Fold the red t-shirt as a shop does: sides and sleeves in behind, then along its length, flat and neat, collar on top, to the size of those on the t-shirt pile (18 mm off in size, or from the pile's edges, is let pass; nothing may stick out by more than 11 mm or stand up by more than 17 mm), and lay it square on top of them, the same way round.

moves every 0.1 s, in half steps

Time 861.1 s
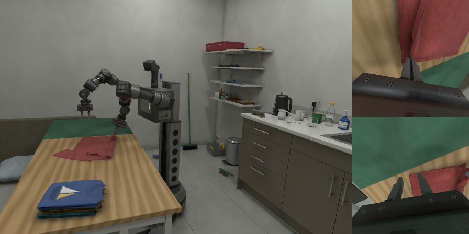C512 R320617714500600500599500517038e343529771 L380640704463593500407463501003e411543652

L487496502500490470500
L484496502500490470500
L486498501501492467500
L486500501501492467500
L488502501502492469500
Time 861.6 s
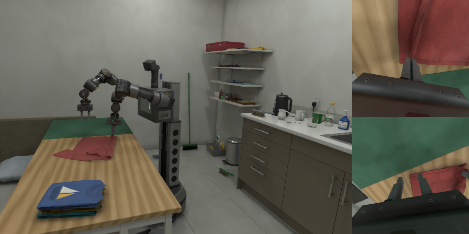C512 R320617714500600500599500517038e343529771 L376640704490599499401490493003e409542657

L488504501502492469500
L488508501503494470500
L488510501503494470500
L490512500504494472500
L491510501503494473500
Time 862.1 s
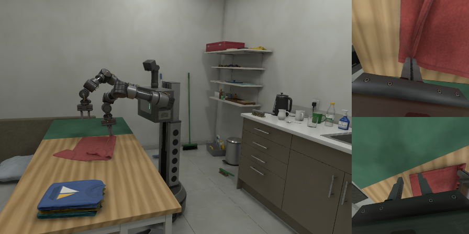C512 R320617714500600500599500517038e343529771 L374642705516599502402516488003e403546664

L493510500502494476500
L493510500502496479500
L494512499503496480500
L494512499503496483500
L496510501501496487500
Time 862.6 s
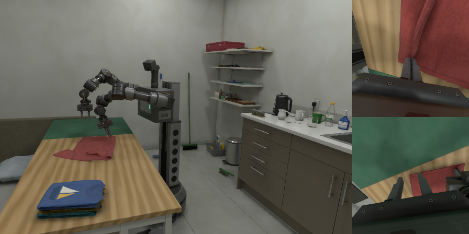C512 R320617714500600500599500517038e343529771 L372644704534594506407535484003e398551673

hold
hold
hold
L502502499501500504500
L500504500499500508500
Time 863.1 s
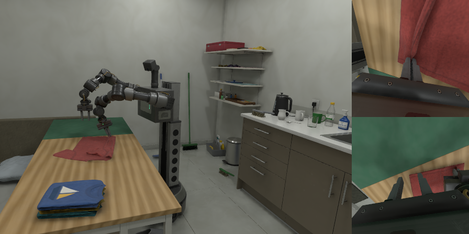C512 R320617714500600500599500517038e343529771 L372645705536593506408536484003e397552675

L500506500499500513500
L501506502499500516500
L503508500499500518500
L504508502497500520500
L504510502496500518500
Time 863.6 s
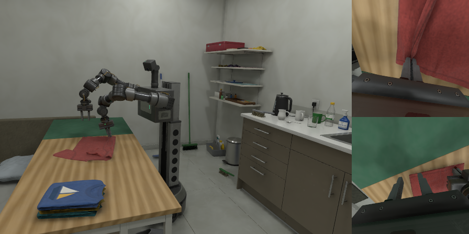C512 R321617714500600500599500517038e343529771 L372647705523597504404523483003e400552667

L506510501496500518500e512492479
L510508500496500518500
L513506501497500517500
L514506502498500514500
L511506502498500511511
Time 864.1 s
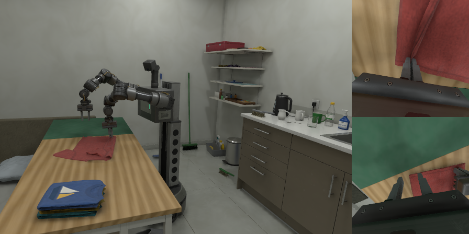C512 R321617714500600500599500517038e343529771 L374647705508600502402508483003e403549662

L503506500497500517500
L494504499495500524523
L490500497494500526500
L489500495495500524514
L485500496497500520500
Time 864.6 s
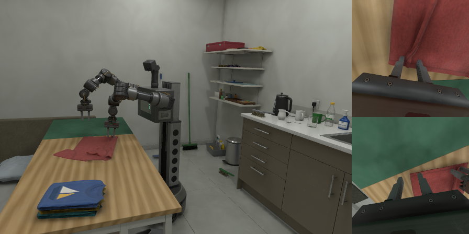C512 R321616714500600500599500517038e343529771 L372647705489599498402489482040e405548659

L485502496497500512514
L482502496498500507500
L485504496
L488504497
hold
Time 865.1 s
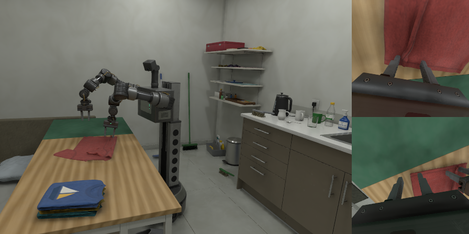C512 R321617714500600500599500517038e343529771 L369646704483599497403483483054e405548659

hold
hold
L500492500498500501495
L500482500
L500474500
R500498500 L503470500500500500495
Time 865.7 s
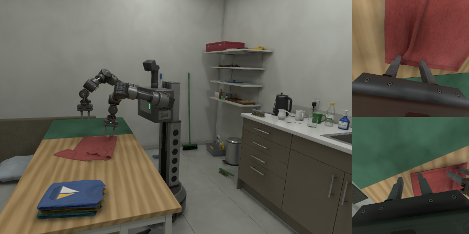C512 R320617714500600500599500517038e343529771 L369643704483599497403483483049e406546659

L507478500
L516490501500500497495
L527500503502500493500
L538500502502500489495
L544502503502500489500e505492496
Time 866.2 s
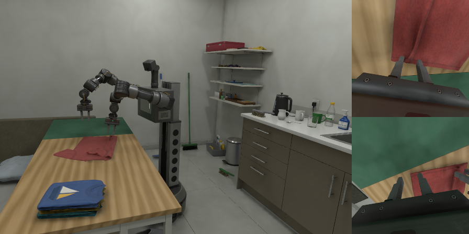C512 R320616714500600500599500517038e343529771 L374640705487599498402487483034e407544658

L544502503502500489495
L530504503501500492500
L516508501501500494495
L506518501
L502528499500500500495
